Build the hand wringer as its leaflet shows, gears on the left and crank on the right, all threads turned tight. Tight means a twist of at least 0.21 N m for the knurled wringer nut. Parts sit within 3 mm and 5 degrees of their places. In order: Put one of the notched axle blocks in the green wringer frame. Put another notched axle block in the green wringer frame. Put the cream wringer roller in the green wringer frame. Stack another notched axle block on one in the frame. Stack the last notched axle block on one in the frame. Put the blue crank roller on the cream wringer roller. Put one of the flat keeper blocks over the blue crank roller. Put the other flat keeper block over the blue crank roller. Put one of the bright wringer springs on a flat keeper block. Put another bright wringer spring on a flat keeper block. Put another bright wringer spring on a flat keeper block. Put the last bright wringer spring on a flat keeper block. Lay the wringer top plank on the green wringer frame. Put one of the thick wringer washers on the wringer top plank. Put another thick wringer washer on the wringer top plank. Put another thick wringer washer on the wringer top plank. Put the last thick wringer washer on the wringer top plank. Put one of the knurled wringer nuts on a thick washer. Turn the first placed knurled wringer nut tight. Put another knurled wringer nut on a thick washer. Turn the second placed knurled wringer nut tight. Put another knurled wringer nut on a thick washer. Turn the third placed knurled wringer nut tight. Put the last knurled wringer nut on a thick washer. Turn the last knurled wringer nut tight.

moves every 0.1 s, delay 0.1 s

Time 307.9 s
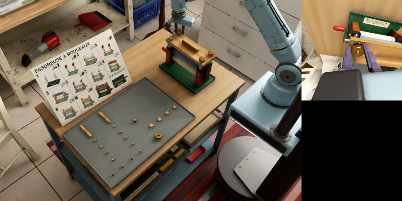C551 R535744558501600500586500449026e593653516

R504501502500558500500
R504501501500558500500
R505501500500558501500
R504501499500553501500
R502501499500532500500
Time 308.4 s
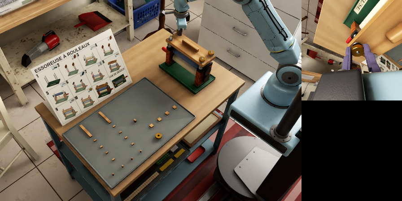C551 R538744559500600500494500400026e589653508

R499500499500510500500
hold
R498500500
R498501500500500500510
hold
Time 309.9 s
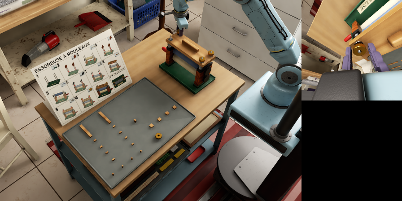C551 R537743560500600500533500405036e590653511

R494500494500442500500
R496499493500442500500
R497500491500441500500
R499500491500443500500
R501500491500442500500
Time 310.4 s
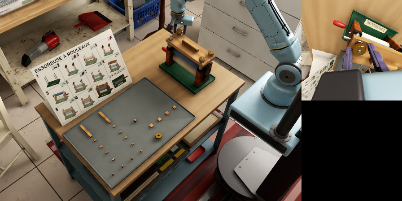C551 R534743557500600500599500488036e595653518

R503500492500443500500
R505500493500441500500
R506500495500443500500
R507500495500444500500
R507501497500446500500e514500514
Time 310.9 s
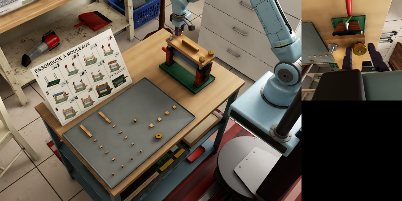C551 R536743553500600500555500583036e601652524

R508500499500444500500e515501515
R509500501500445500500e514502514
R508500501500448500500
R507500503500448500500
R506500506500447500500
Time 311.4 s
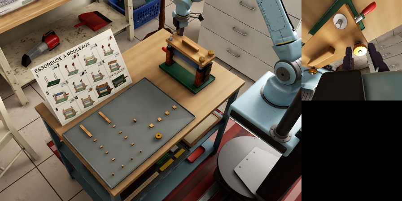C551 R540743552501600500457500591036e608653531

R505500506500448500500
R504500507500448500500
R502500507500448500500
R500501507499449500500e511516524
R499501507499452500500e515525534
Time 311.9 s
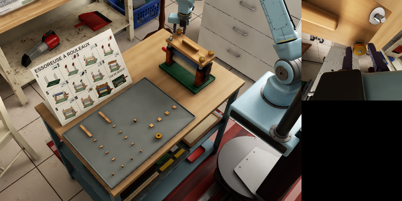C551 R542743555501600501401500513036e613656538

R498500507500462501500e511521525
R496500503500473500464e503512512
R497500500500486500500
hold
R500500500
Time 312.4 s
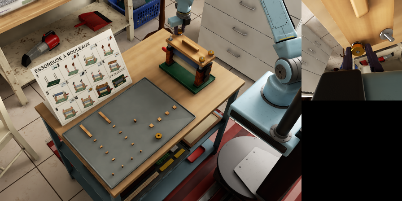C551 R541743558500600500412500453027e617664549

hold
hold
R500500500500503500500
R501501498500519500500e492487484
R501501495500539500500e485475468
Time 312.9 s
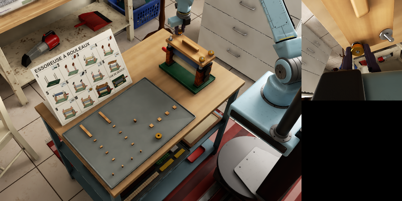C551 R541743558500600500411500454026e617664549

R500500494500549499500e486478470
R499500494500550500500
R499500495500551500500
R498500495500552499500
R497500495500553500500
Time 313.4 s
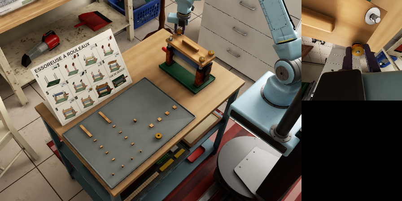C551 R541743555500600500407500537026e611655536

R496500496500553500500
R495500497500553499500
R495500498500554500500
R494501499500555500500
R494500500500555499500
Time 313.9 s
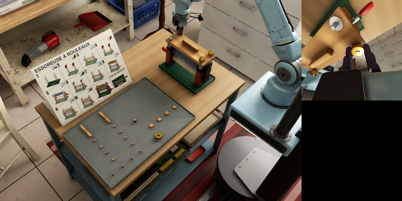C551 R538743553500600500481500598026e605652528

R495501501500554500500
R495501502500556500500e490501491
R496501503499558500500
R497501504499558500500
R498501505499558500500
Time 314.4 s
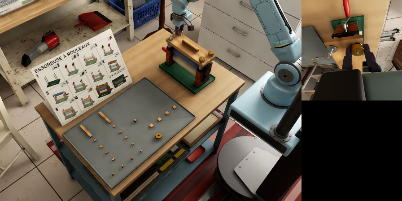C551 R535743554500600501576500565026e599652522

R499501505499559500500
R500501505499559500500
R502501505499558500500
R503501505499558500500
R504501504500557500500
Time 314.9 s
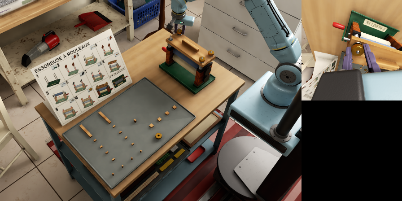C551 R535743558500600500592500461026e593653515

R505501503500559500500
R506501502500559500500
R506501501500557500500
R506501500500552500500e494500489
R505501499500544500500
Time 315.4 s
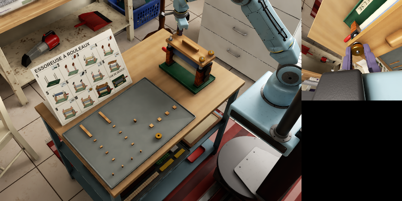C551 R538743559501600500509500400026e588653508

R503501499500528500500
R501501499500511500500
hold
hold
R500501500500499500510
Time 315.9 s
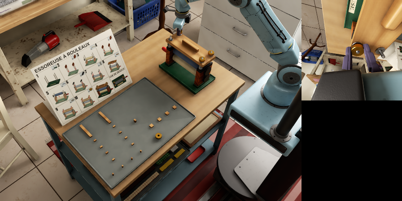C551 R539743559501600500465500406026e586653505

hold
hold
hold
R499500500500498500500
R500499502500494500500
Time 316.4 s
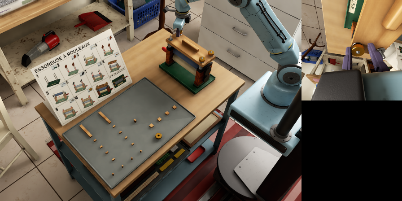C551 R539744559501600500465500406036e586653505

R499499504500484500500
R496500504500465500500
R492500501500449500500
R491500498500444500500
R492500497500442500500
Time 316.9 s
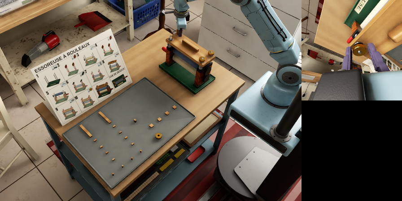C551 R537744560501600500514500401036e588654509

R493500495500442500500
R494499494500443500500
R496499492500442500500
R497500492500441500500
R499500491500442500500
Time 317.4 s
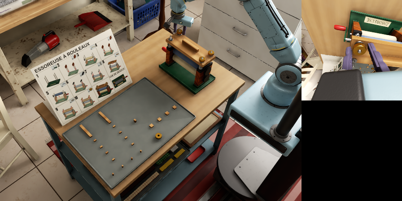C551 R534743557500600500595500468036e592653516

R501501491500442500500e512499513
R504501492500442500500
R505500494500442500500
R506499494500442500500
R507500495500443500500
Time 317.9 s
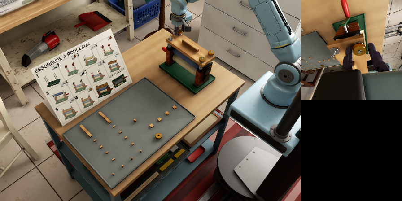C551 R535744553500600500570500571036e599652522

R508500497500444500500
R509500499500444500500
R508500501500447500500
R508501503500446500500
R507501504500448500500
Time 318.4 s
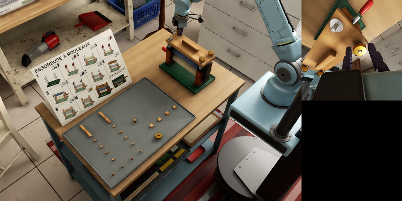C551 R539743552500600500472500596036e606652528

R506500505500448500500e513505517
R505500506500448500500
R503500508500449500500
R502500507500449500500
R501500508500449500500
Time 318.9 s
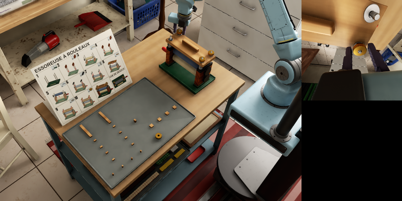C551 R542744555500600500404500529036e612655537

R499500507500452500500e509515521
R497500505499464500500e507515519
R496500503499477500464e502509510
R497500500500489500500
hold
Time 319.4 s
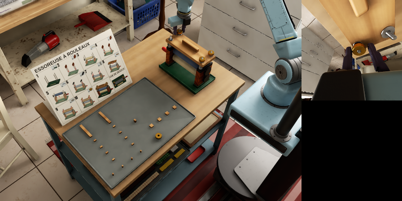C551 R541743558500600500410500456035e615661545

hold
R500500500500500500500
hold
R500501500500505500500
R501501497500523500500e494490487
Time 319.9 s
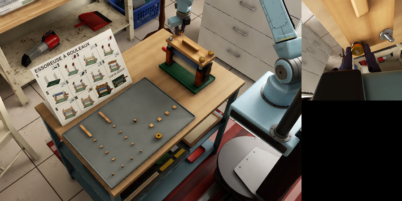C551 R541743558500600500412500453026e615661545

R501501495500541500500
R500500494500550500500
R500500494500551500500
R498500495500550500500
R497500495500552500500
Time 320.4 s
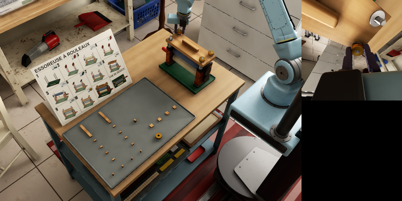C551 R541743555500600500402500522026e611656538

R496500495500553500500
R496500496500552499500
R495500497500554499500
R495500498500554499500
R494500499500555499500
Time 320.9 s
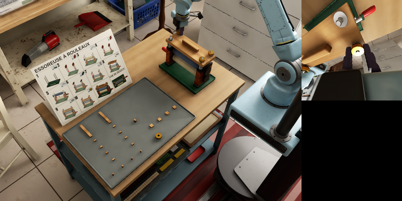C551 R539743553500600500465500594026e606652529

R494500500500554500500e490501490
R495500501500555500500
R495500503500556500500
R496500504500558500500
R497500505499558500500
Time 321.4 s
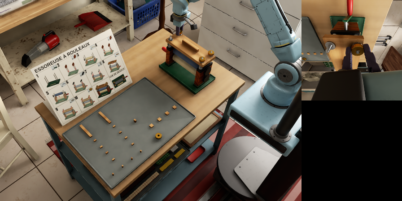C551 R536744554500600501564500577026e600652523

R498500505499558500500
R499500506500558500500
R501500506500558500500
R502500506500557500500
R504500505500558500500
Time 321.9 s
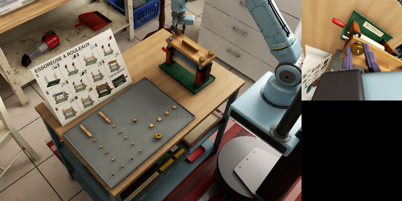C551 R535744557500600500598500478026e594653516

R505500504500557500500
R506500503500558500500
R506500502500558500500e494499489
R507500501500557500500
R506500500500551500500
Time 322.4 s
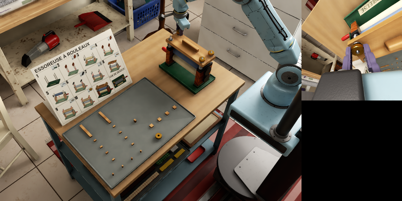C551 R537744559501600500526500403026e589653509

R505500499500541500500
R503500499500524500500
hold
hold
R500500500500500500510
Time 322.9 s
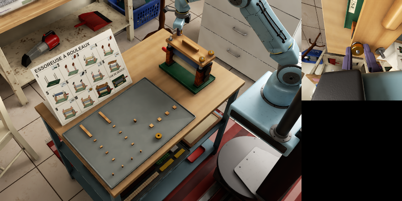C551 R539744559501600500465500406026e586653505

hold
hold
hold
R500500500500499500500
R500499502500495500500
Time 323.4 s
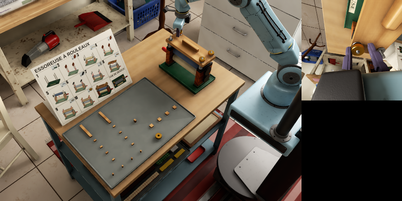C551 R539744559501600500465501406036e586653505

R500499504500489500500
R497500504500472500500
R493500501500452500500
R491500499500443500500
R491500497500442500500
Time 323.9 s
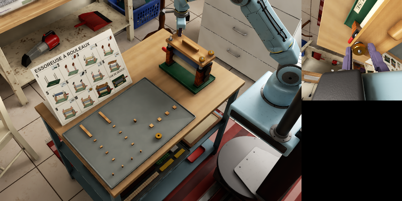C551 R538744560501600500508500400036e588653509

R493500496500442500500
R494500494500442500500
R495500493500443500500
R496500492500442500500
R499500491500442500500
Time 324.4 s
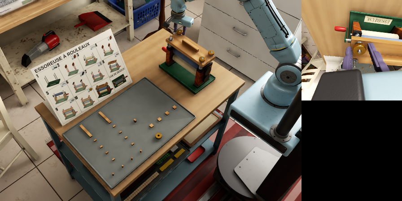C551 R534744558500600500593500462036e592653515

R501500491500441500500
R503500492500442500500e513499514
R504501493500441500500
R506500494500442500500
R507500494500443500500
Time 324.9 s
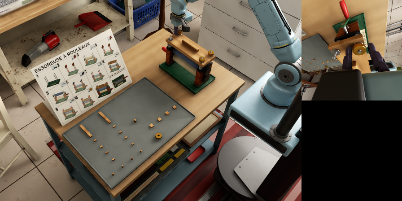C551 R535744554500600500575500566036e599652522

R508500496500442500500
R509500498500443500500
R508500501500445500500
R508501502500448500500
R507501504500447500500
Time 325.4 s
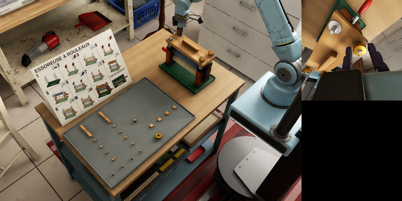C551 R539743552500600500478500598036e605652528

R506500505500448500500
R505500506500448500500
R504500506500448500500e511507517
R503500507500449500500
R501500508500450500500
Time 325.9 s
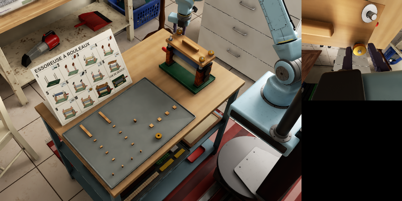C551 R542744554501600500406500534036e611655536

R499501507499451500500e508514519
R497500506499459500500e508515520
R497500504500473500464e503510512
R497500500500486500500
R498500499500495500500
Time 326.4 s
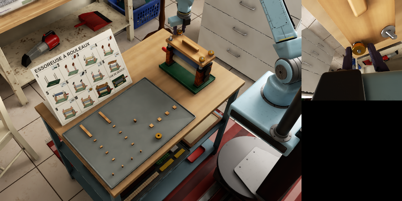C551 R541744558500600500410501457033e615661545

hold
R500500500500502500500
R500500498500518500500e495492489
R501500496500537500500
R500500495500547500500
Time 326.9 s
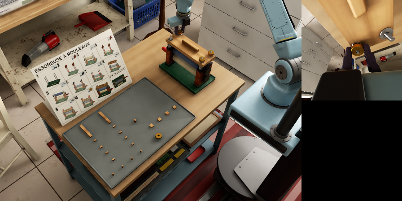C551 R541744557500600500407500463026e614660543

R499500495500550500500
R499500495500551500500
R498500495500551500500
R497500495500552500500
R496500496501553500500
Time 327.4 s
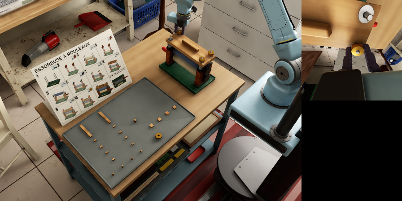C551 R541744554500600500415500553026e610655535

R495500497500552499500
R495500498500554499500
R494500499500553499500
R494500500500554499500
R495500501500555500500
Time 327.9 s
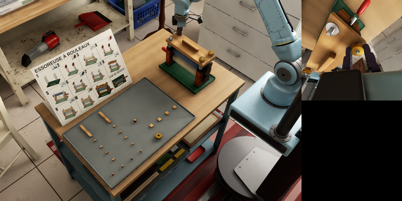C551 R538744553500600500500500600026e604652527

R495500502500555500500
R496500503500556500500
R497500504500557500500e490502491
R498500505499559500500
R499500506499557500500
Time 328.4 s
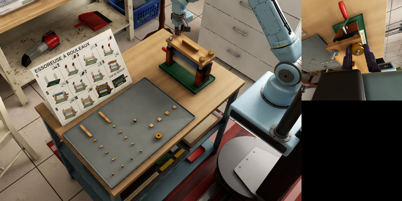C551 R535744555500600501588500548026e598652521

R500500506499558500500
R501500505499557500500
R503500505499557500500
R504500505500559500500
R505500504500558500500
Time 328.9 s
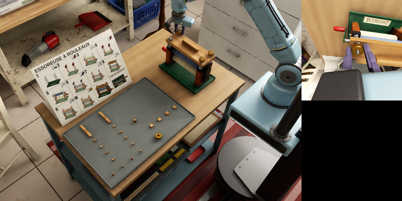C551 R535744558500600500583500444026e592653514

R505500502500557500500
R506500501500558500500
R506500500499552500500
R505500500500545500500e495500491
R503499499500529500500
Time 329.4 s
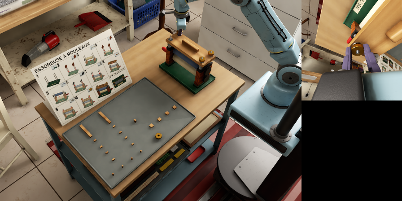C551 R538744559500600500491500400026e587653506

R501499500500512500500
hold
hold
R500499500500500500510
hold
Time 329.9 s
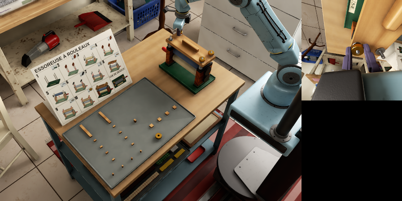C551 R539744559500600500466501406026e586653505

hold
hold
R500500500500499500500
R500500502500495500500
R499500504500487500500
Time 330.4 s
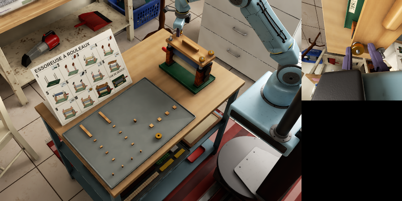C551 R539744559500600501467501406036e586653505

R496500503500469500500
R493500501500453500500
R492500499500447500500
R493500498500446500500
R493500496500444500500
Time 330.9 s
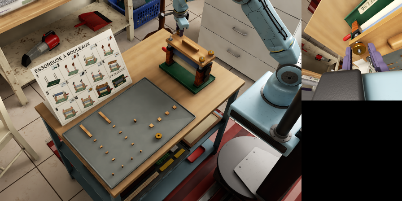C551 R536744560500600500539500408036e589654510

R494500494500445500500
R495501493500445500500
R496500492500445500500
R498500492500446500500
R500500492500445500500
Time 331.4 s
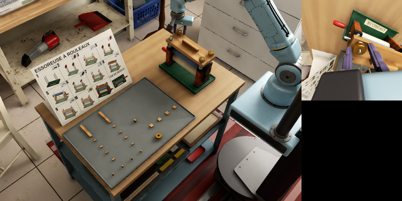C551 R534744557500600500599500487036e593653517

R502500492500444500500
R504500492500445500500e512498512
R505500493501446500500e513498513
R506501495500445500500
R507501496500445500500
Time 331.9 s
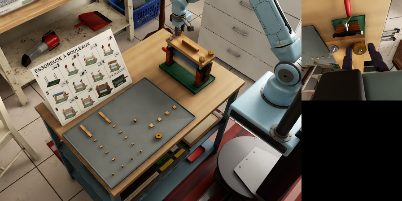C551 R535744553500600500560500580036e599652523

R508501498500446500500
R508499499500446500500
R508500501500449500500
R505500503500462500500
R502500504500477500464
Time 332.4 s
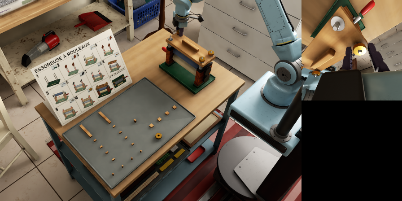C551 R539744552500600500467500594036e606652529

R500500502500489500500
R500500501
hold
hold
hold
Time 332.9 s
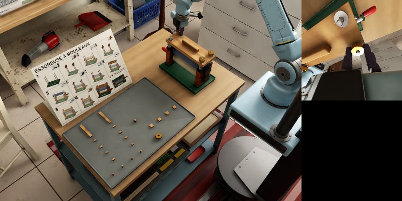C551 R539744553500600500453500588026e607653531

R500500499500506500500
R497500498500525500500
R495500498500545500500
R494500499500554500500
R494500500500554500500
